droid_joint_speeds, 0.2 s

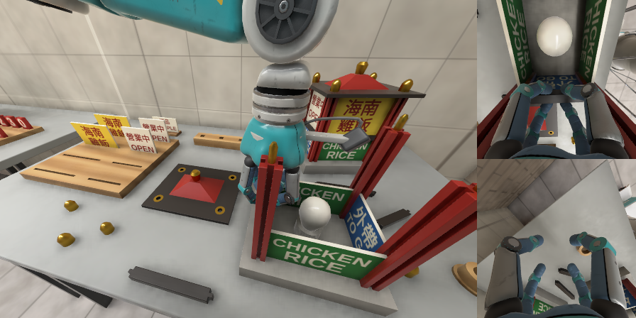R joints 81 88 -101 114 -89 60 120, 388 -416 131, 1 0 -100, -19 98 0, 55, tips 0 -34 123, 34 0 123, 0 34 123, -34 0 123. L joints 83 26 -86 107 -99 77 -37, 345 24 115, -1 -1 -100, -70 -71 2, 22, tips 0 18 122, 17 0 122, 0 -18 122, -17 0 123. Torso joints 418. Base. Head 15 35. Camera 162 23 307, 79 21 -57, 26 -97 0

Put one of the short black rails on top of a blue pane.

[0.00, 0.00, 0.00, 0.00, 0.00, 0.00, 0.00, 0.57, 0.000, 0.000, 0.000, 0.000, 0.000, 0.000, 0.000, 0.000, 0.000, 0.000, 0.000, 0.000, 0.00, 0.00, 0.00, 0.00, 0.00, 0.00, 0.00, 0.94, 0.000, 0.009, 0.001, 0.016, -0.003, 0.003, 0.000, -0.009, 0.005, -0.016, 0.000, 0.007, 0.000, 0.000, 0.000, 0.00, 0.00, 0.00]
